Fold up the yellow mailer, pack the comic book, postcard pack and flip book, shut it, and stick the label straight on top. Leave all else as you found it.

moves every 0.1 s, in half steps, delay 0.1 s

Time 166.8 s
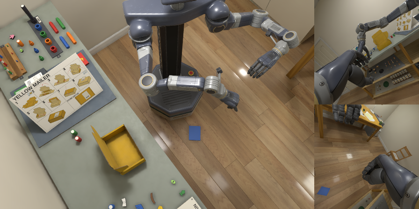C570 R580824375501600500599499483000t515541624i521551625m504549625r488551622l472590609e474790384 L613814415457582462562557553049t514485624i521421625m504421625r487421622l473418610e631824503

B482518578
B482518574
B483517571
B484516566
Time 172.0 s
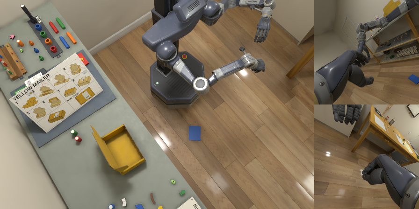C570 R637889453501600500593499536000t515541624i521551626m504549625r488551622l472590609e544854408 L644879504482582445526557578049t514485624i521421625m504421625r487421622l473418610e612888593

R498538500e502540502 L498538500e502540498
R498536500e502540502 L498536500e502538500
R498536500e502542502 L498538500e502538500
R496538500e502542502 L498538500e502540500
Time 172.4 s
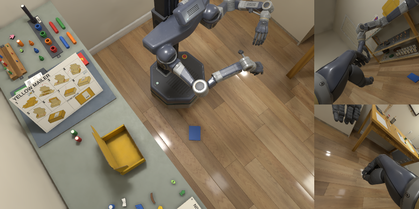C570 R637898452501600500593499536000t515541624i521551626m504549625r488551622l472590609e545862408 L644888504482582446526557578049t514485624i521421625m504421625r487421622l473418610e612896593

R496542500e500542500 L498540500e502544498
R498542500e500544500 L496542500e502544498
R498542500e502546502 L496544500e500544498
R498540500e502544502 L498540500e500542498
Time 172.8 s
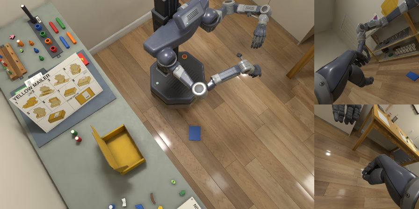C570 R637907452501600500593499536000t515541624i521551626m504549625r488551622l472590609e544872408 L644897504482582446526557578049t514485624i521421625m504421625r487421622l473418610e612906593

R498538500e502538502 L498536500e502538498
R498536500e500538502 L498536500e502536500
R498538500e500540502 L498538500e502538500
R498536500e502540502 L498536500e502540498
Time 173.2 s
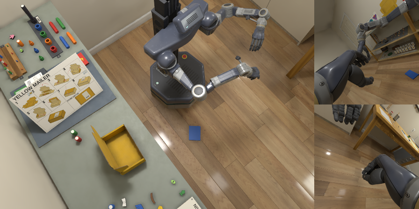C570 R637916452501600500593499536000t515541624i521551626m504549625r488551622l472590609e545880408 L644906504482582446526557578049t514485624i521421625m504421625r487421622l473418610e612914593

R498532500e502538502 L498532500e504536498
R496526500e502534502 L498526500e504530500
R496520500e502526502 L498520500e504524500
R498512500 L498512500e502516500
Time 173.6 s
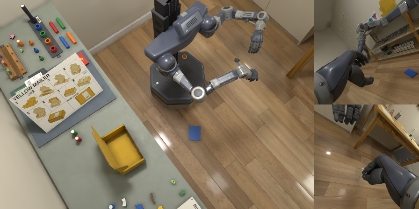C570 R637923452501600500593499536000t515541624i521551626m504549625r488551622l472590609e545888408 L644913504482582446526557578049t514485624i521421625m504421625r487421622l473418610e612922593

R498506500 L498506500
hold
hold
hold
R498502500
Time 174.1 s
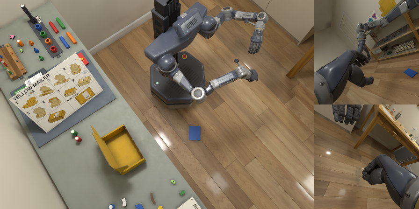C570 R637924452501600500593499536000t515541624i521551626m504549625r488551622l472590609e545890408 L644914504482582445526557578049t514485624i521421625m504421625r487421622l473418610e613924593

R498508500e502510502 L498508500e502510498
R498522500e502524502 L498522500e502524498
R498536500e502538502 L498536500e500536500
R498548500e500546500 L498546500e500546498
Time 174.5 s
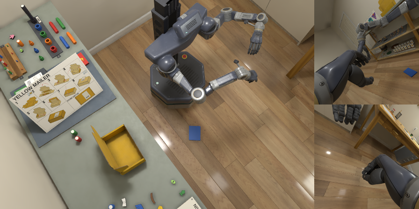C570 R637928452501600500593499536000t515541624i521551626m504549625r488551622l472590609e545893408 L644918504482582446526557578049t514485624i521421625m504421625r487421622l473418610e613927593

R498552500e500550500 L496552500e498552498
R498548500e502548500 L496548498e500548498
R498544500e502546500 L498544500e500544498
R498538500e502540500 L498538500e502538498
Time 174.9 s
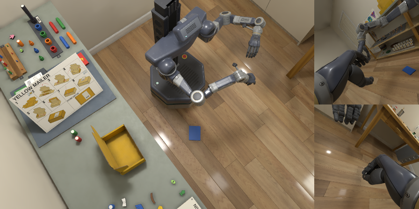C570 R637938452501600500593499536000t515541624i521551626m504549625r488551622l472590609e544903408 L644927504482582445526557577049t514485624i521421625m504421625r487421622l473418610e612937593

R498534500e502536502 L498534500e502536500
R498536500e502540502 L498536500e502538500
R498538500e502542502 L498536500e502540500
R498530500e502536502 L500528500e506534500
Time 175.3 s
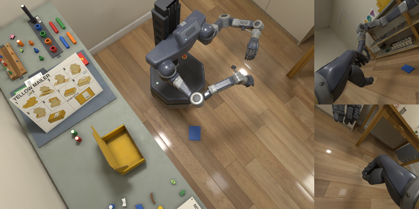C570 R637947453501600500593499536000t515541624i521551626m504549625r488551622l472590609e545912408 L644937504482582445526557578049t514485624i521421625m504421625r487421622l473418610e612946593

R498514500e504520504 L498514500
hold
R498496500 L498498500
hold
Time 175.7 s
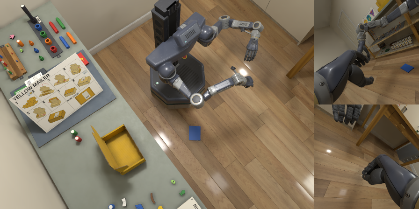C570 R637950453501600500593499536000t515541624i521551626m504549625r488551622l472590609e545916408 L644940504482582446526557578049t514485624i521421625m504421625r487421622l473418610e613950593

hold
R490510494
R480522486
R468540474t501501500i500500499m500502500r500502500l500493502
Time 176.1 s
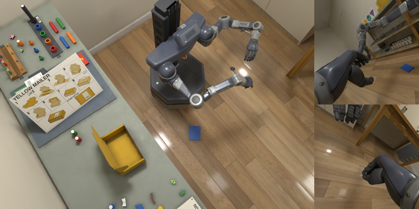C570 R636952452501600500593499536000t515541624i521551626m504549625r488551622l472590609e544917408 L644940504482582445526557578049t514485624i521421625m504421625r487421622l473418610e613950593

R457554467t500499500i500503500m500505500r500504500l499482503
R451562461500502500500t500490500i500507499m500512500r500510501l501480501e449536461
R449566461t500497500i500505500m500506500r500504500l502478499e445532461
R451570463500502500500t500490500i500512500m500511500r500508499l500495498
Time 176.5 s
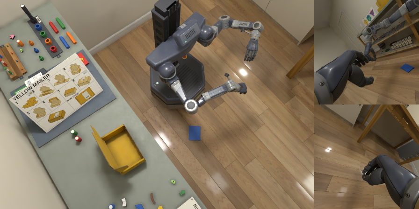C570 R627963444501600500594499535004t515537624i521554625m504557625r488558622l472571611e535924400 L644940504482582445526557578049t514485624i521421625m504421625r487421622l473418610e613950593

R453572463500502500500t500497500i500506500m500504500r500504499l500496498
R453572463500502500500t500488500i500513500m500511500r500511500l500506499
R453574463500504500500t500496500i500503500m500503500r500504500l500501500e448542483
R457574465500504500500t500489500i500510500m500510500r500510500l500510500e450538487
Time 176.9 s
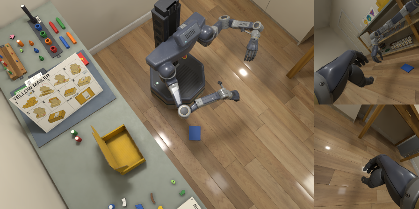C570 R617980436501600500594499534022t515528624i521566625m504566625r488566622l473568609e523933394 L644940504482582445526557578049t514485624i521421625m504421625r487421622l473418610e613950593

R457574467500504500500t500497500i500503500m500503500r500504500l500504500e452538491
R457576467500504500500t500489500i500511500m500511500r500511500l500511500e448540493
R457576465500506500500t501497500i500503500m500503500r500503500l500503500
R459576467500506500500t501490500i500510500m500510500r500510500l500508500
